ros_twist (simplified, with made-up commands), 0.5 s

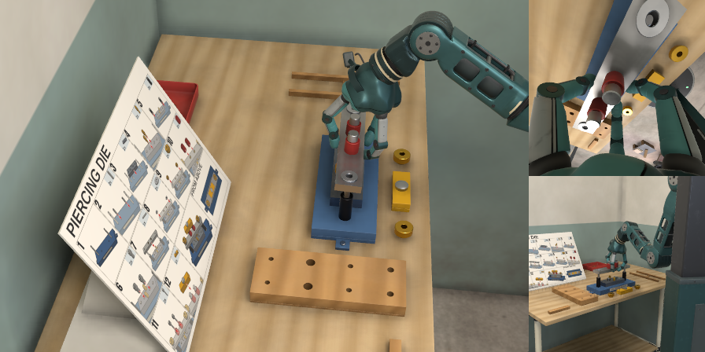R 513 155 910, 6 8 -100, -86 -50 -9, 42, tips 0 -43 152, 18 11 150, -20 12 149. Base. Camera -71 1180 1849, 46 -60 -66, -79 -62 0

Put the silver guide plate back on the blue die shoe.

twist: {linear: {x: -0.001, y: 0.002, z: -0.028}, angular: {x: 0.00, y: 0.00, z: 0.00}}
gripper: {position: 0.026}
thumb: {thumb_x: 0.000, thumb_y: 0.000, thumb_z: 0.000}
index: {index_x: 0.000, index_y: 0.000, index_z: -0.002}
middle: {middle_x: 0.000, middle_y: 0.000, middle_z: 0.000}
cmd_vel: {linear: {x: 0.000, y: 0.000}, angular: {z: 0.000}}
